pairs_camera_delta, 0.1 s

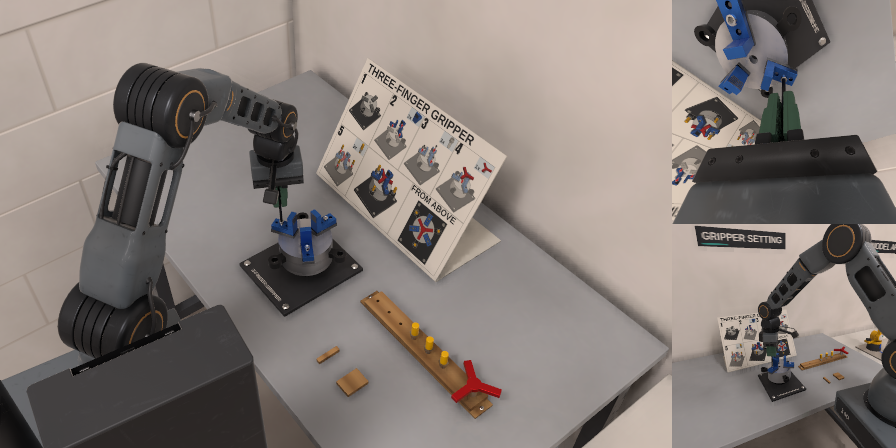R -111 -54 1422, 1 70 72, -99 12 -10, 4. Base. Camera 1162, -1 -70 -72

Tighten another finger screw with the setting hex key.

position x=+0 y=-3 z=-3 rotation rx=+0.0 ry=+2.8 rz=+2.9 grip=-4 | base forward=+0 left=+0 turn_left=+0.0
